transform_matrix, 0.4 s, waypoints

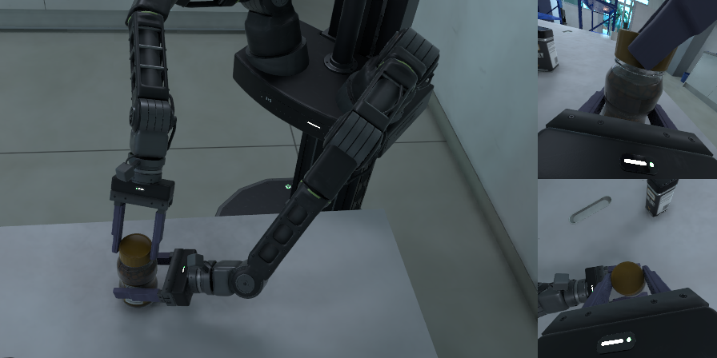R 719 -3 159, 46 25 -85, 47 -88 0, 64. L 728 -25 59, 46 -85 -26, -88 -47 0, 75. Camera 1241 566 1166, -61 -35 -72, -59 80 11
right matrix: 0.754 0.467 0.462 0.719 0.396 -0.884 0.247 -0.003 0.524 -0.004 -0.852 0.159; gripper: 0.064
left matrix: 0.124 -0.881 0.457 0.728 -0.227 -0.474 -0.851 -0.025 0.966 0.002 -0.259 0.059; gripper: 0.075

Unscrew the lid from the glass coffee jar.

right matrix: 0.492 0.819 0.295 0.719 0.697 -0.573 0.431 -0.004 0.522 -0.006 -0.853 0.159; gripper: 0.054
left matrix: 0.123 -0.885 0.449 0.728 -0.227 -0.466 -0.855 -0.025 0.966 0.003 -0.258 0.059; gripper: 0.065
